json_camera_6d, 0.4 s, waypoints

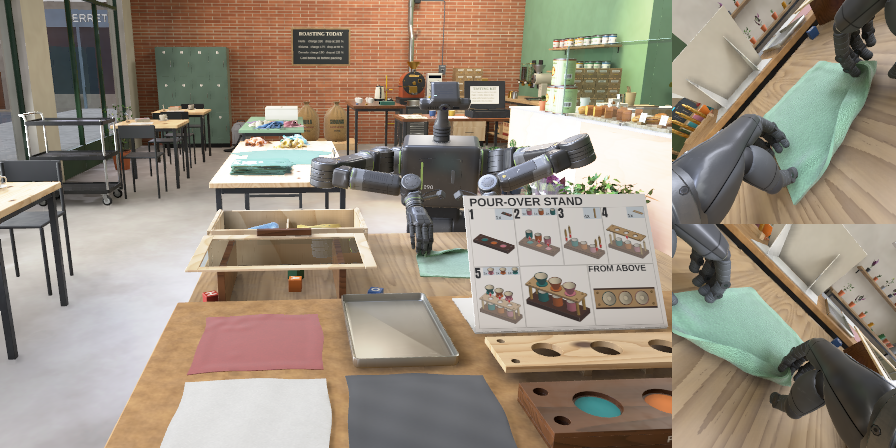R 283 80 1876, 1 100 9, 16 9 -98, 33, tips 15 22 124, 21 70 126, 4 70 125, -13 68 122, -27 69 110. L 473 82 1870, 0 100 9, 25 -8 96, 31, tips 15 -24 124, 21 -71 125, 4 -70 125, -13 -69 122, -28 -70 109. Base. Camera 1391, 0 -97 -26
{"right": {"position": [0.283, 0.080, 1.876], "rotation": [0.987, -0.021, 0.160, 0.161, 0.090, -0.983], "gripper": 0.033, "thumb": [0.015, 0.022, 0.124], "index": [0.021, 0.070, 0.126], "middle": [0.004, 0.070, 0.125], "ring": [-0.013, 0.068, 0.122], "little": [-0.027, 0.069, 0.110]}, "left": {"position": [0.473, 0.082, 1.870], "rotation": [-0.968, -0.021, 0.249, 0.250, -0.085, 0.965], "gripper": 0.031, "thumb": [0.015, -0.024, 0.124], "index": [0.021, -0.071, 0.125], "middle": [0.004, -0.070, 0.125], "ring": [-0.013, -0.069, 0.122], "little": [-0.028, -0.070, 0.109]}, "base": [0.000, 0.000, 0.000]}

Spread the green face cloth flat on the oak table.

{"right": {"position": [0.284, 0.080, 1.876], "rotation": [0.987, -0.021, 0.160, 0.162, 0.090, -0.983], "gripper": 0.028, "thumb": [0.015, 0.025, 0.124], "index": [0.021, 0.067, 0.126], "middle": [0.004, 0.069, 0.125], "ring": [-0.013, 0.069, 0.122], "little": [-0.027, 0.070, 0.110]}, "left": {"position": [0.473, 0.082, 1.870], "rotation": [-0.968, -0.022, 0.249, 0.250, -0.085, 0.965], "gripper": 0.029, "thumb": [0.015, -0.025, 0.125], "index": [0.021, -0.068, 0.125], "middle": [0.004, -0.069, 0.125], "ring": [-0.013, -0.069, 0.123], "little": [-0.027, -0.070, 0.110]}, "base": [0.000, 0.000, 0.000]}
